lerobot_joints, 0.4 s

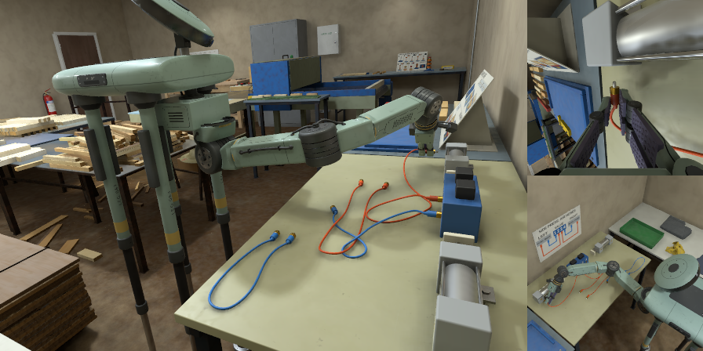R joints 14 98 -84 71 -63 63 57, 809 389 910, 4 66 -75, -4 -75 -66, 13. Torso joints 563. Base. Camera 838 -841 1255, -45 83 -33, 89 45 -9
{"j1.pos": 14.4, "j2.pos": 98.3, "j3.pos": -83.6, "j4.pos": 71.1, "j5.pos": -62.9, "j6.pos": 62.7, "j7.pos": 57.3, "grip.pos": 11, "t1.pos": 563.1, "forward.pos": 0.0, "left.pos": 0.0, "turn_left.pos": 0.0}

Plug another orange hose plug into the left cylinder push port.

{"j1.pos": 13.7, "j2.pos": 97.4, "j3.pos": -83.9, "j4.pos": 69.7, "j5.pos": -63.1, "j6.pos": 62.0, "j7.pos": 56.6, "grip.pos": 0, "t1.pos": 563.1, "forward.pos": -0.1, "left.pos": 0.0, "turn_left.pos": 0.0}
